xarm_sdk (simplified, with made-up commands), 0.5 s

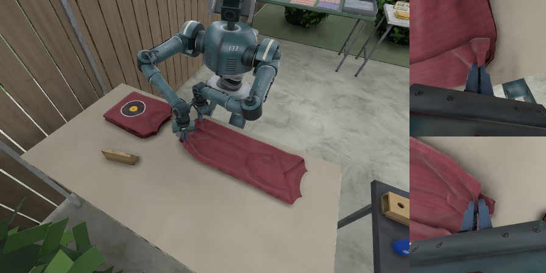R 458 -25 857, -1 0 -100, 55 -83 -1, 6. L 285 -28 856, 0 1 -100, -55 -84 0, 2. Base. Camera 991 367 1661, -57 -29 -77, -48 88 2
right.set_servo_cartesian([457.5, -25.2, 856.9, -179.4, 0.4, 33.5])
right.set_gripper_position(45)
left.set_servo_cartesian([284.7, -28.4, 855.9, -179.8, 0.5, -33.1])
left.set_gripper_position(18)
base.move(0.0, 0.0, 0.0)

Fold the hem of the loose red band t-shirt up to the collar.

right.set_servo_cartesian([460.0, -18.4, 876.0, -179.2, 0.4, 30.0])
right.set_gripper_position(57)
left.set_servo_cartesian([283.0, -21.8, 874.5, -179.3, 0.4, -29.4])
left.set_gripper_position(2)
base.move(0.0, 0.1, 0.0)
